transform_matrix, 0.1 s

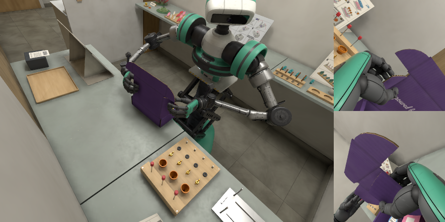R 497 -119 986, -27 96 -4, 94 27 20, 39, tips 15 20 124, 21 73 125, 4 73 125, -13 74 121, -28 76 110. L 462 92 1003, 60 -80 1, -79 -60 -7, 26, tips 15 -26 124, 21 -67 126, 4 -67 125, -12 -68 121, -27 -70 109. Base. Camera 912 479 1574, -51 -46 -73, -75 66 11
right matrix: -0.204 0.942 -0.266 0.497 -0.013 0.269 0.963 -0.119 0.979 0.200 -0.043 0.986; gripper: 0.039; thumb: 0.015 0.020 0.124; index: 0.021 0.073 0.125; middle: 0.004 0.073 0.125; ring: -0.013 0.074 0.121; little: -0.028 0.076 0.110
left matrix: -0.059 -0.795 0.604 0.462 -0.032 -0.604 -0.797 0.092 0.998 -0.066 0.010 1.003; gripper: 0.026; thumb: 0.015 -0.026 0.124; index: 0.021 -0.067 0.126; middle: 0.004 -0.067 0.125; ring: -0.012 -0.068 0.121; little: -0.027 -0.070 0.109
base: 0.000 0.000 0.000

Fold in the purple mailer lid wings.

right matrix: -0.204 0.942 -0.265 0.497 -0.013 0.268 0.963 -0.119 0.979 0.200 -0.043 0.986; gripper: 0.037; thumb: 0.016 0.021 0.124; index: 0.021 0.072 0.125; middle: 0.004 0.074 0.125; ring: -0.012 0.074 0.121
left matrix: -0.059 -0.793 0.607 0.463 -0.033 -0.606 -0.795 0.091 0.998 -0.066 0.010 1.003; gripper: 0.025; ring: -0.012 -0.068 0.122
